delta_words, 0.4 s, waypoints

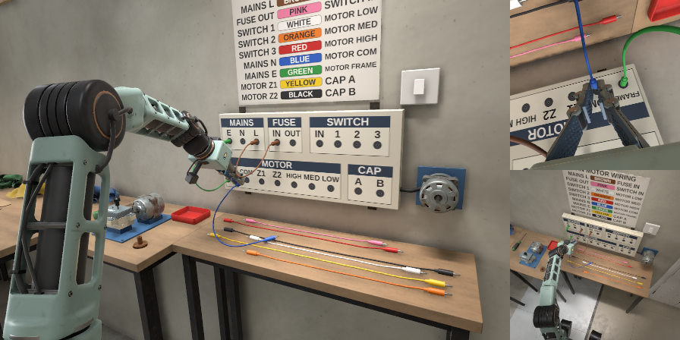R -71 254 954, 38 64 66, -86 0 50, 11. Base. Camera 412, -1 23 97, 100 6 0

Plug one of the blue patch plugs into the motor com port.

R right 8 up 2 away 13 ccw 1 close 11 B500500500
